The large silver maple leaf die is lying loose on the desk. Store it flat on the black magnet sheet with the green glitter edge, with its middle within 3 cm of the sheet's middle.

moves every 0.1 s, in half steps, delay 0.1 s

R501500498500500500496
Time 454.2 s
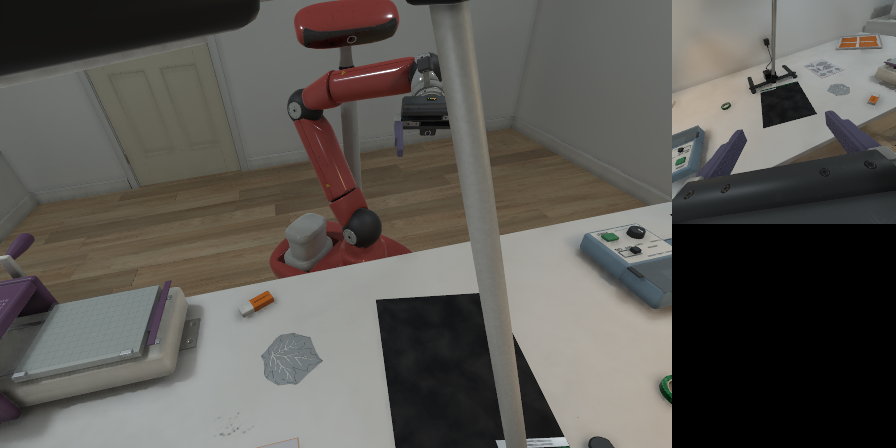C536 R538571394489539409401496510110e472574487

R491500490502502496500
R477502477505502489494
R458502460508504482500
R445504450510506476492
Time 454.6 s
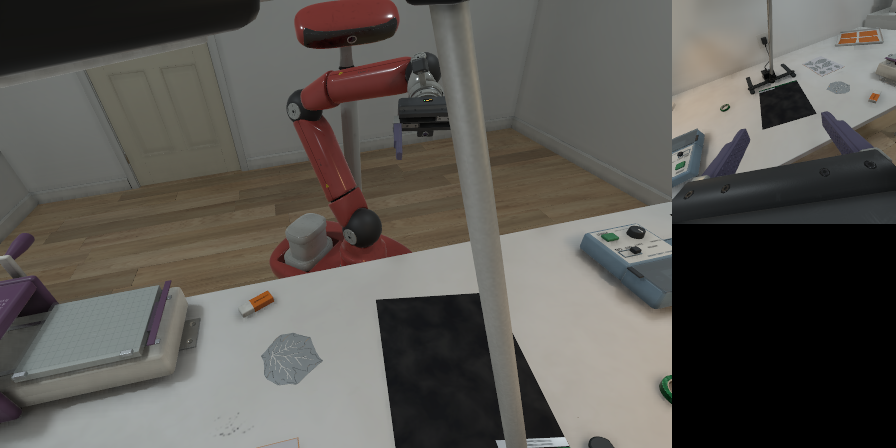C536 R535571391490541410401500511100e471574487

R435506439513508471500
R429508432512508468493
R426508429513508466500
R426508429513508464492
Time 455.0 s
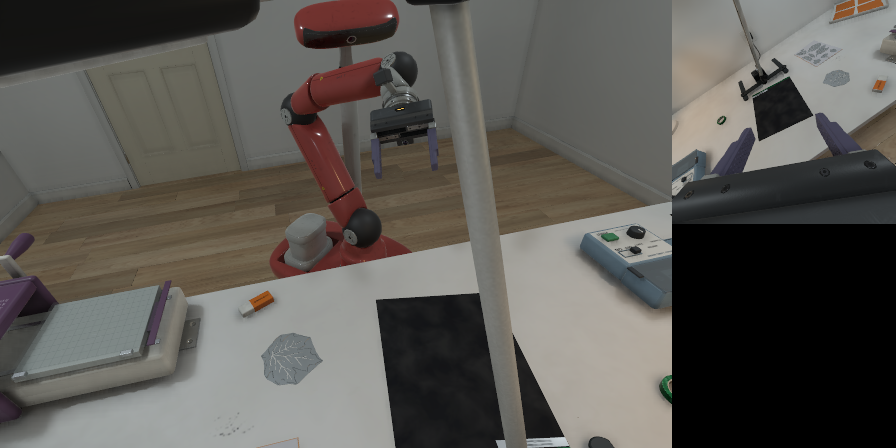C536 R521573379495550414404520517085e467575486

R424510428513508464500
R427514427513508466492
R427514427514508467500
R429516428514508467493
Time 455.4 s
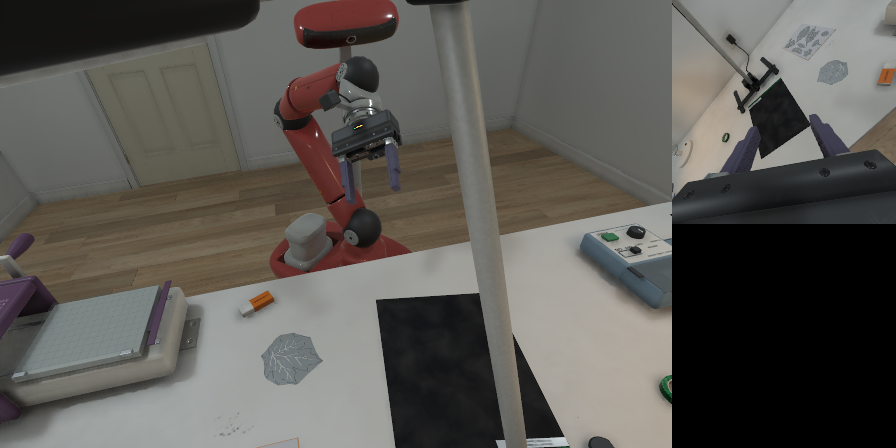C536 R506575364504558419413541525069e463575481

R430518426513508464500
R432522427513508464492
R434524426513508466500
R436528426513508466492
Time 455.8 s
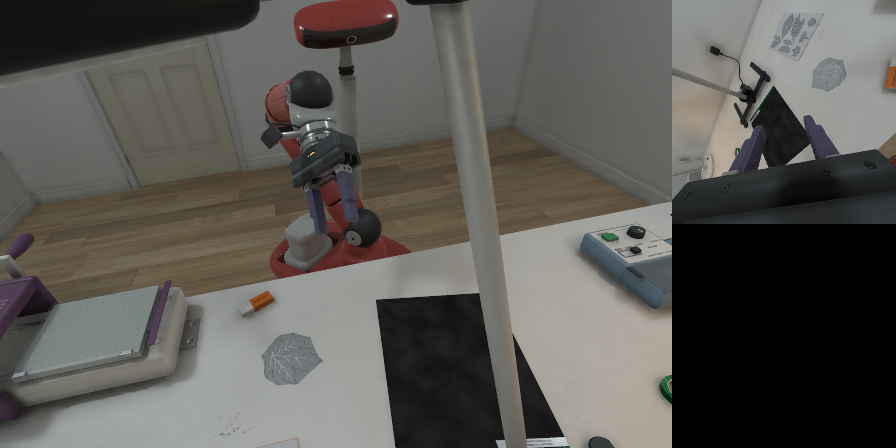C536 R491579349516564425427559535054e459575472

R440534426513510466500
R442540427514510467493
R450550428514508467500
R456558431513508464494
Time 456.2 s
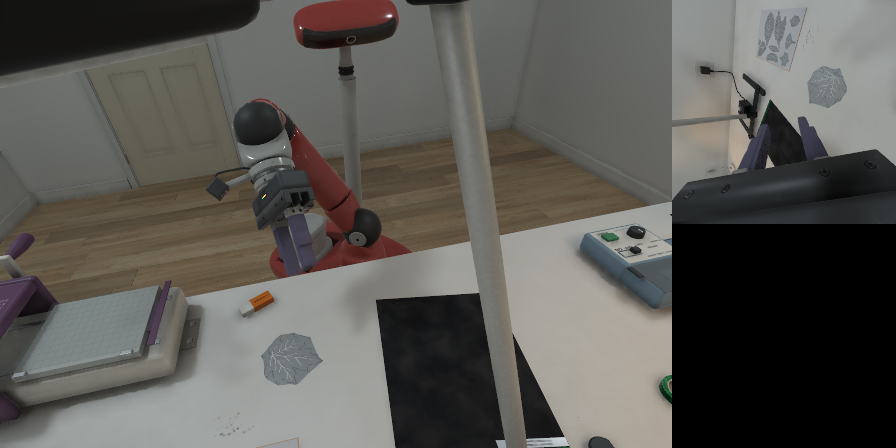C536 R478586334527566430445570545039e454576459

R470564439512508468500
R484566452510508472497
R497558466509506480500
R502546479505504489500
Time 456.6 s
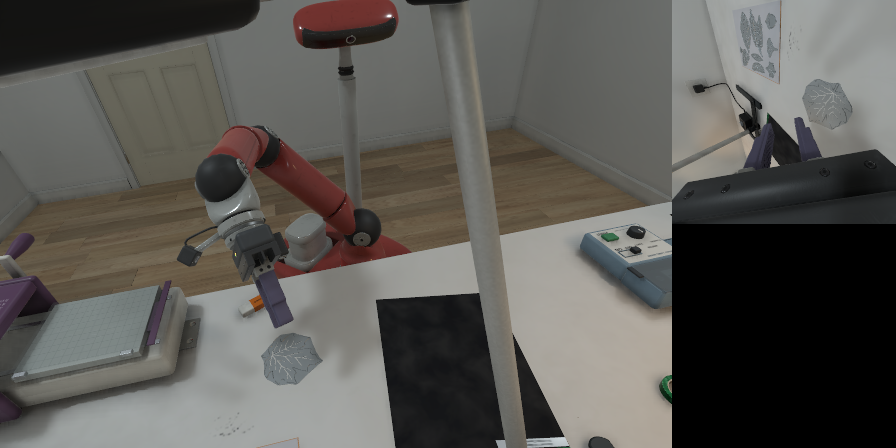C536 R472600323538564434465576554030e445582447

R507530490
hold
hold
hold
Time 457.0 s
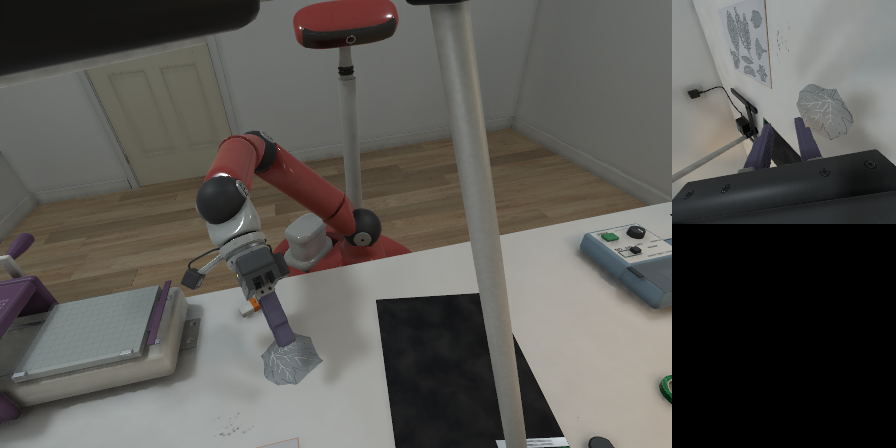C536 R473605321539564434467577555030e443584444

hold
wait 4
R506516501
R508532501
R507542503
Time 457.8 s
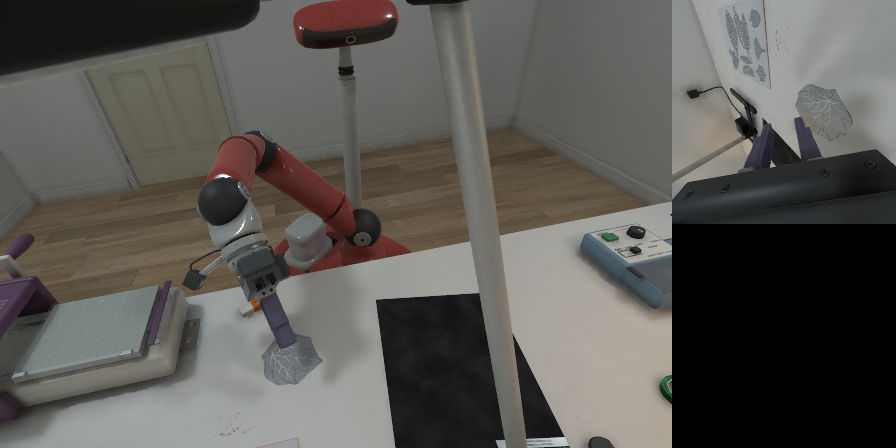C536 R473607321539564434467577555030e443584444

R504538502
R504528502
R503518503
R505508513
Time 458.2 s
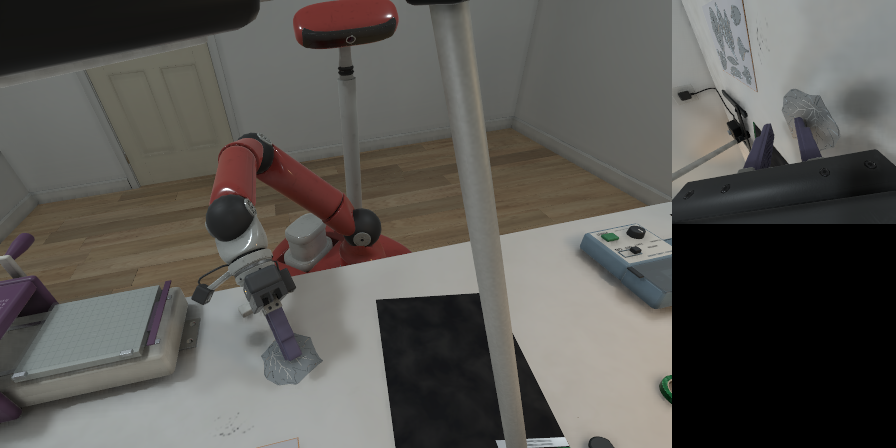C536 R474614321539564434467577555030e441586445

R509506526
R513504541
R517504555
R521504572
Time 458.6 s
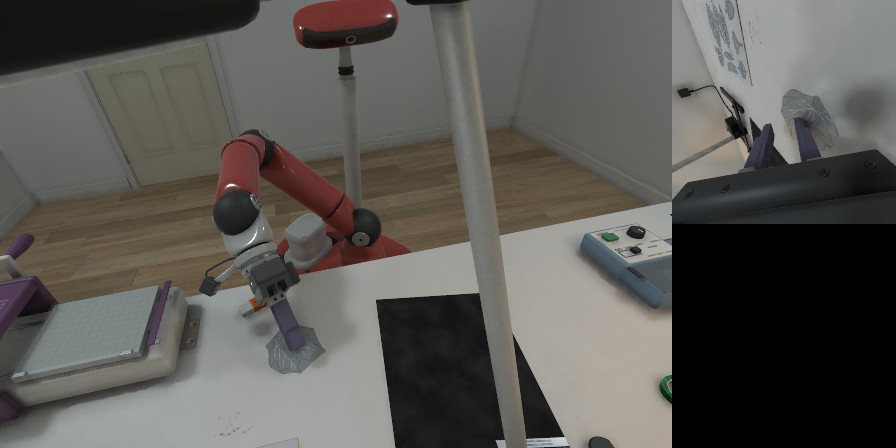C536 R475614327539564433467577555029e441586450

R522504584
R524504591e511500585
R524504591e513506586
R526504592e511512585
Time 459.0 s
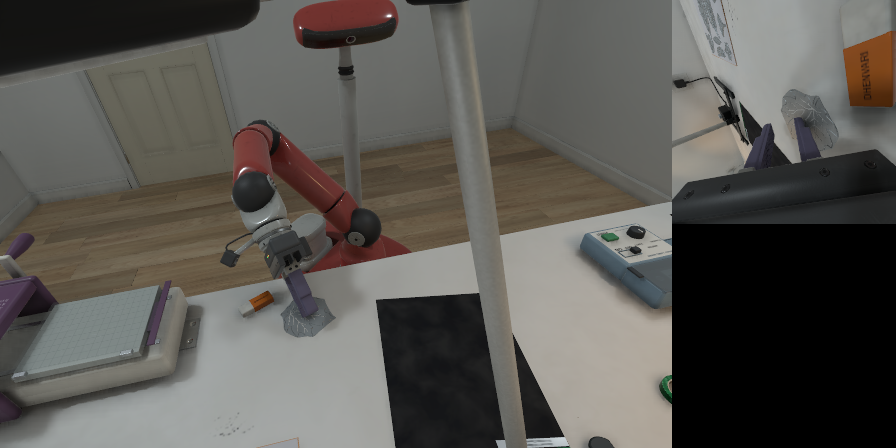C536 R479614343539563433468577555030e443585466

R525504589e510518583
R523504578e508518571
R519504563e508518558
R513504545e506516542
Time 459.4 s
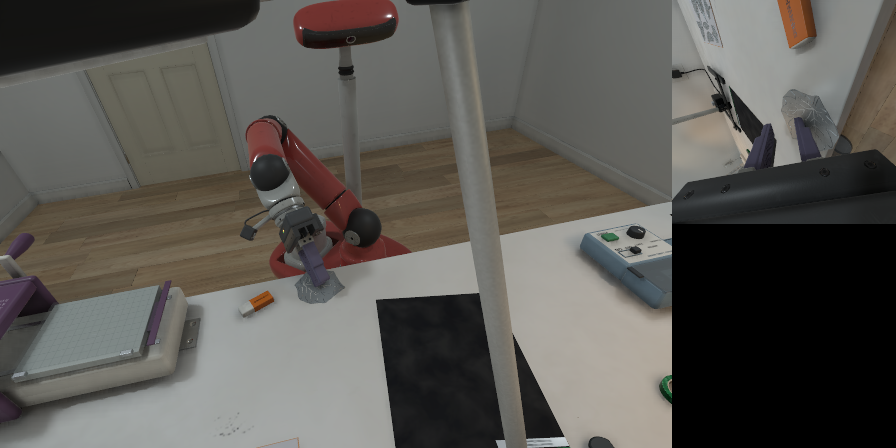C536 R483614358539563433468577555030e445588482

R510504533e503512528
Re501506513
R504504506
hold
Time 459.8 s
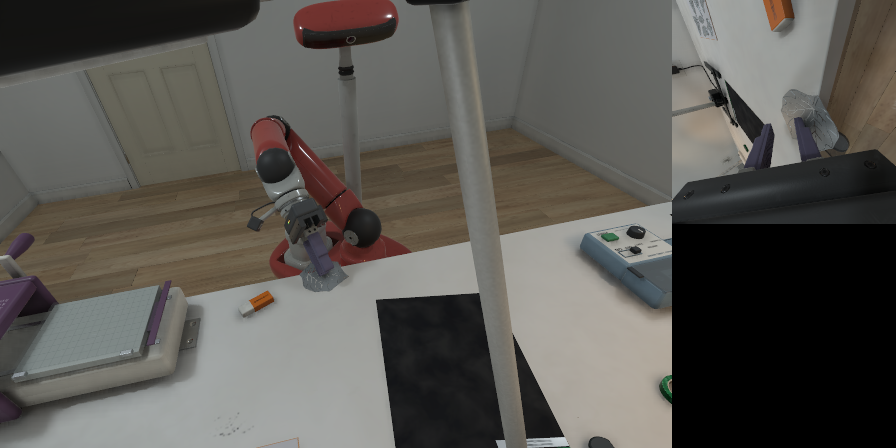C536 R485614365539564433467577555030e446590488

hold
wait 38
R503496499
R499488502500500500500
R494484513493500495500
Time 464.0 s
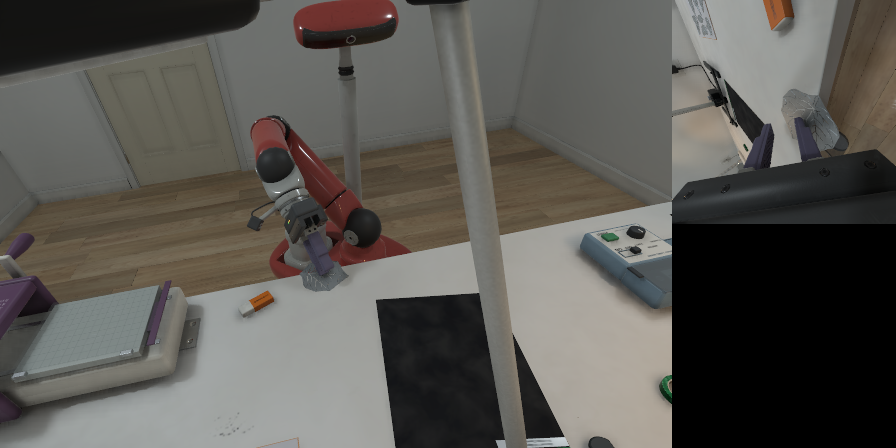C536 R485614366539564434467577555030e446590488

R485488529486500492500
R477494542481500489500
R474498550478500486500
R475504552476500485500
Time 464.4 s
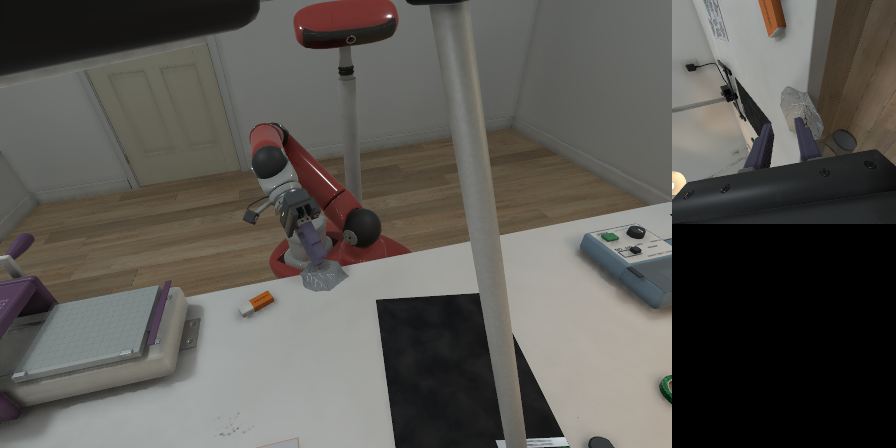C536 R482612372543554428472584547030e444598496

R478512550476498485500
R489526530476498485500
R501538507478500486500
R513534484481500488500
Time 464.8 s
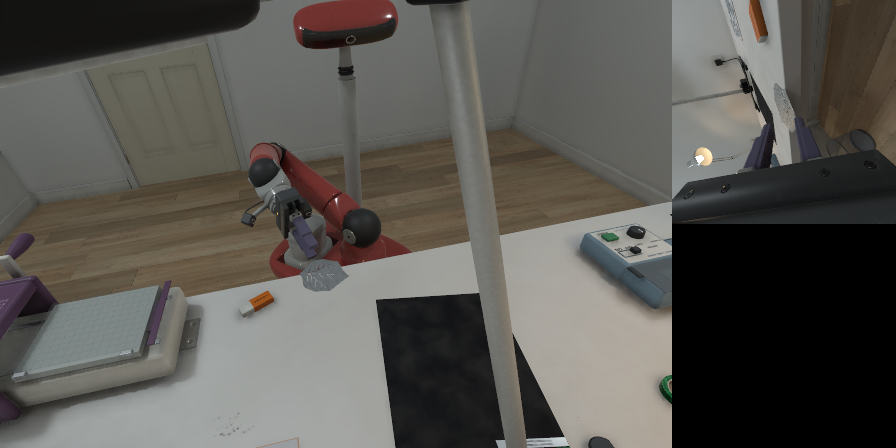C536 R478615380548536420482593531030e438618508

R522522470486500492500
R521512468491500496500
R516506474
hold
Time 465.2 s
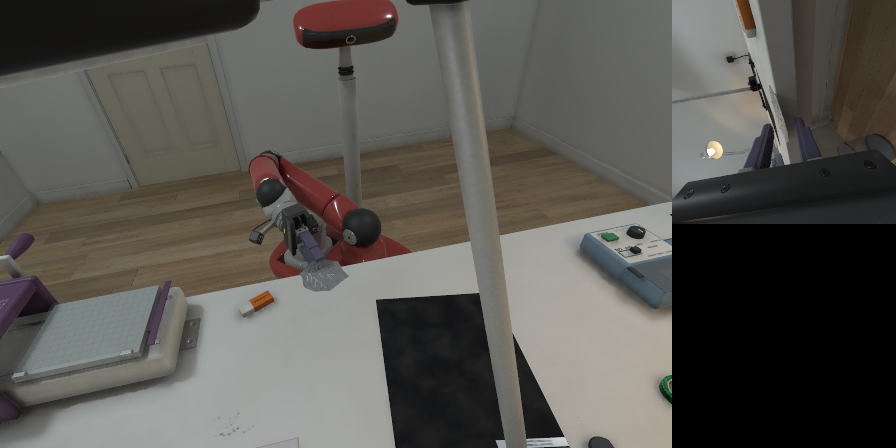C536 R481619376550526417487597522030e434624507

hold
R501500498
hold
R501500498502500501470
hold
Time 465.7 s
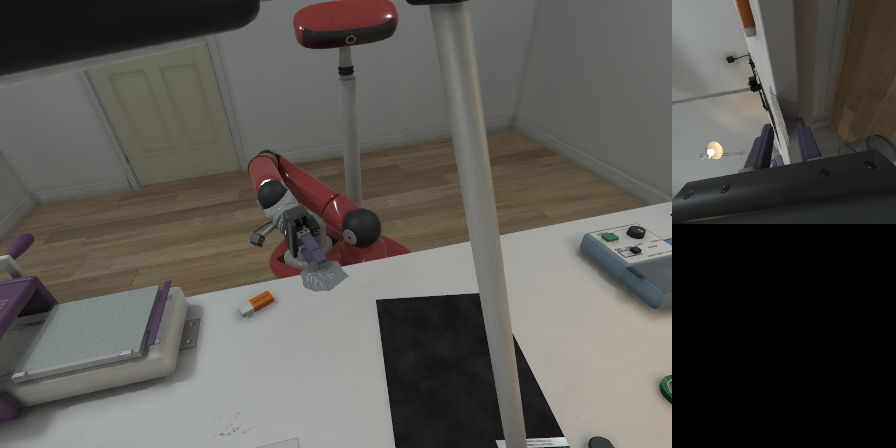C536 R482619374550526417487597522030e434623505

R503500499500500500500
hold
hold
hold
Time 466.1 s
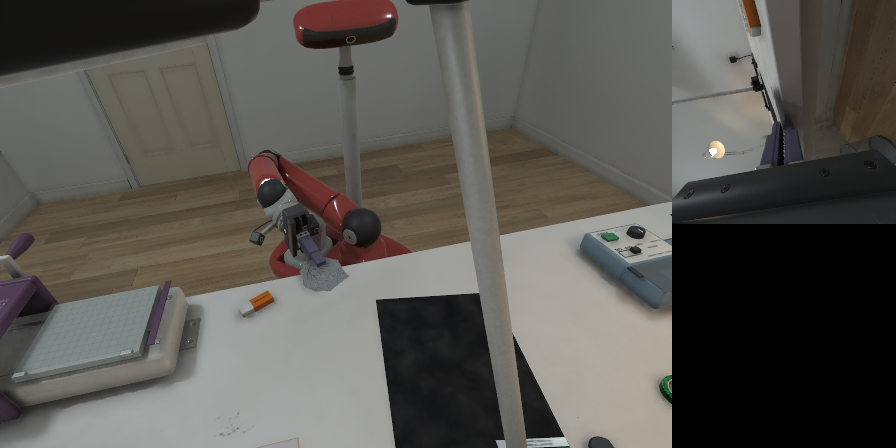C536 R482618374549524416487597521004e434623505

R503510499
R505500498
R510484491
R522470479515500506500
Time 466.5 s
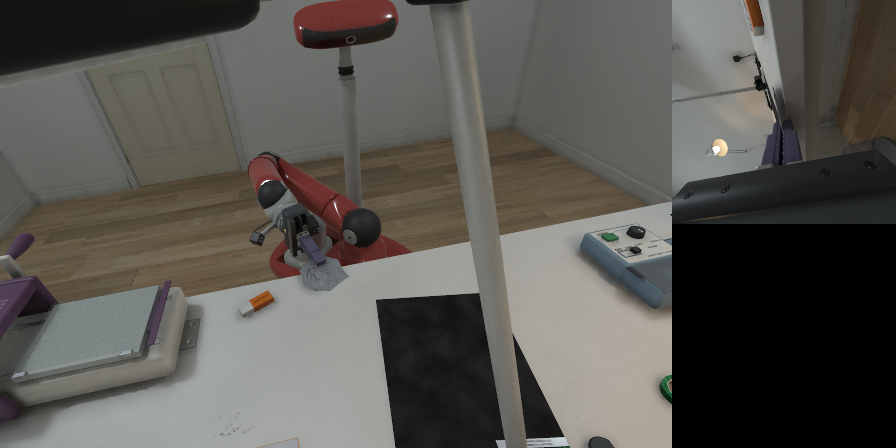C536 R482617374550521416488598518001e433624505

R537456464517500507500
R554450447516500509500e533382440
R566452433516500509500e542376424
R575458423518500510500e551380413
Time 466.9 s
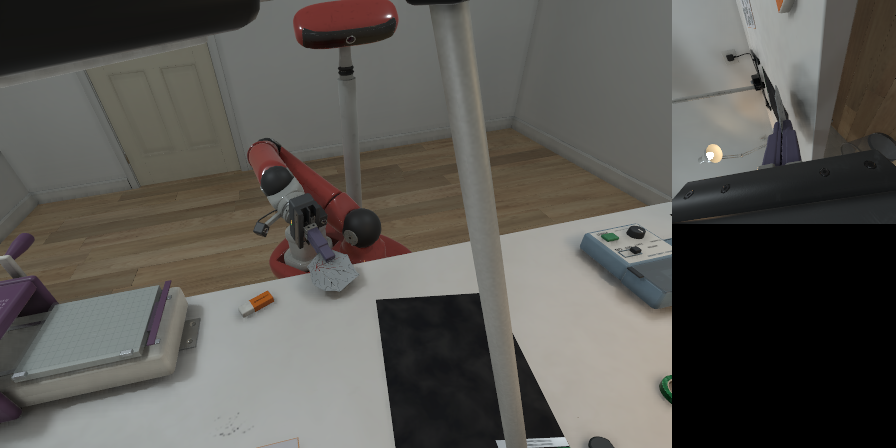C536 R489609368549531418484595527000e437607497

R577468422516500509500e555394408
R580474421515500511500e562404407
R580480421516500509500e569414406
R581488420516500509500
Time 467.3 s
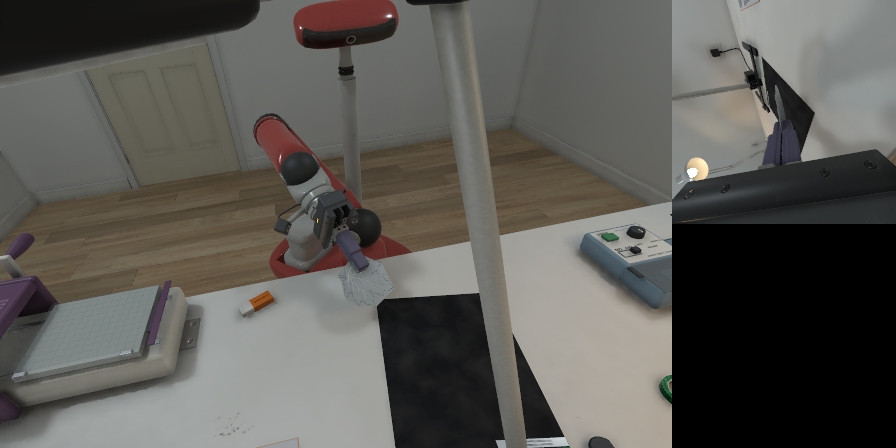C536 R504602352546544423477590538000e448584478

R581494420516500509500
R581500420515500511500
R580508421513500510500
R571516433
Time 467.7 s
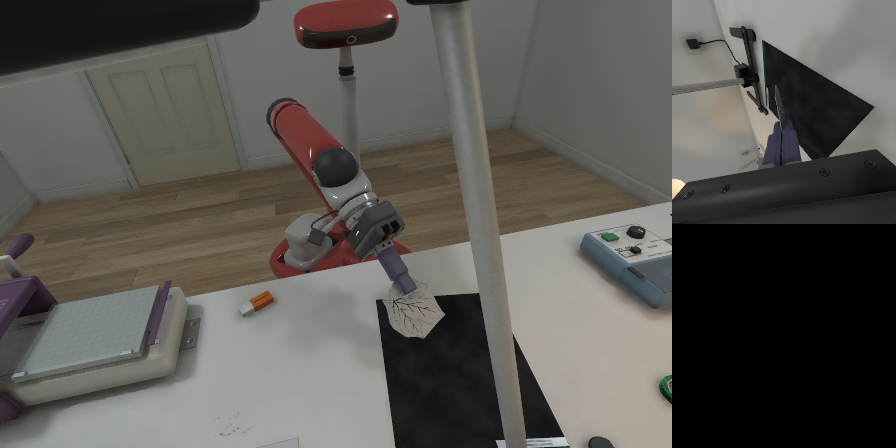C536 R520600335543556429471583548000e464570458

R557524444
R536528461
R521530476
R508524491
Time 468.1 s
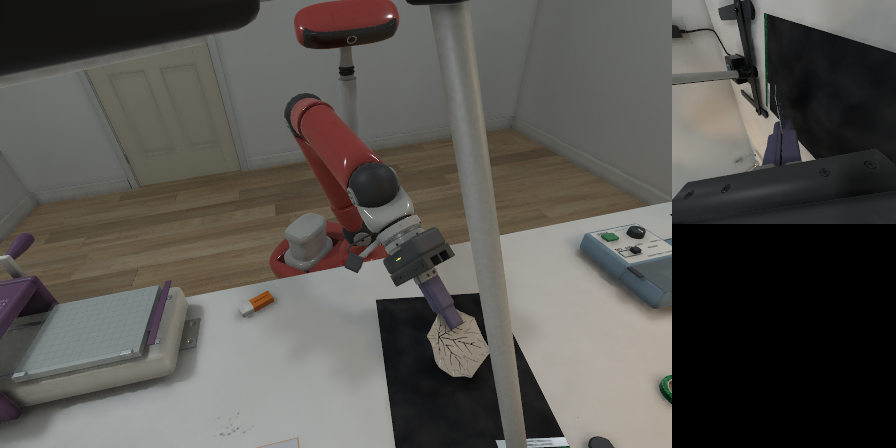C536 R532604323541560431469580551000e477565444

R501516498
R499508502
hold
hold
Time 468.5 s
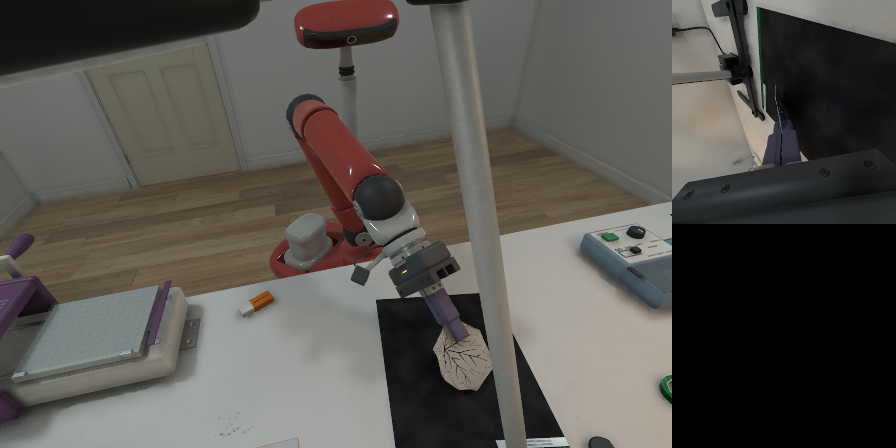C536 R534609321541559431469581551000e477565442

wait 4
R499498502
hold
hold
R500500500
R500500500502500501540
R500500500502500501540
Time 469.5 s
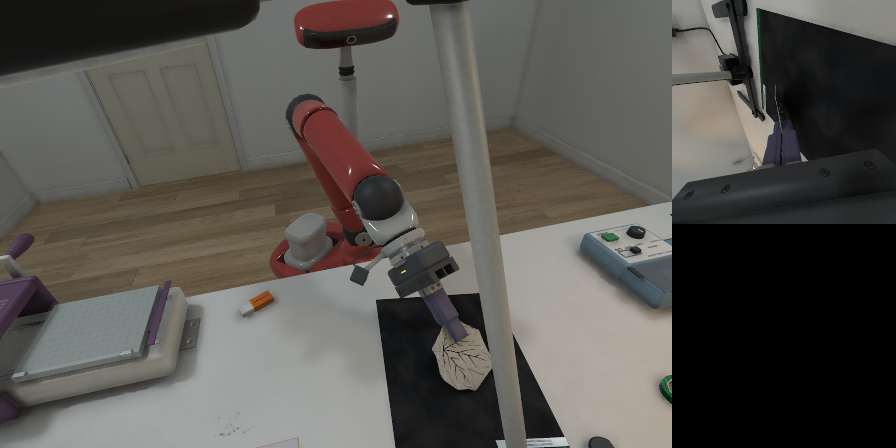C536 R534609321541559431469581551000e477565443

R500498500500500500540
R499498502500500500540
R499498502500500500538
hold
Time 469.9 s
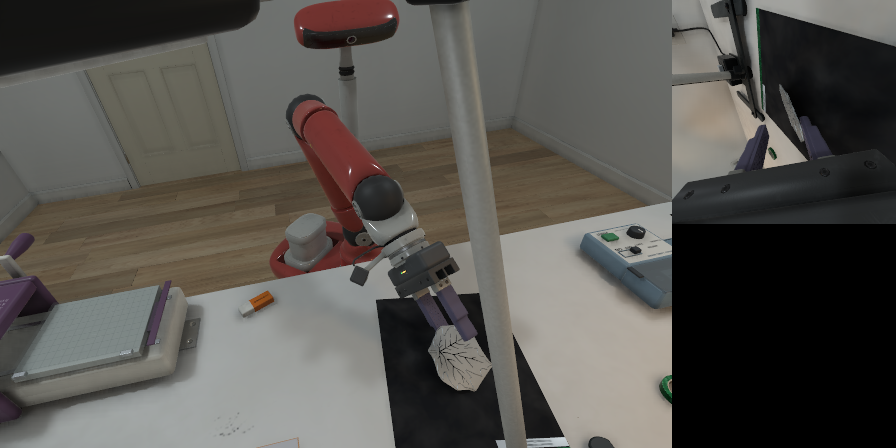C536 R534609321541560431469580551052e477565442

hold
hold
R499500502
R496500509
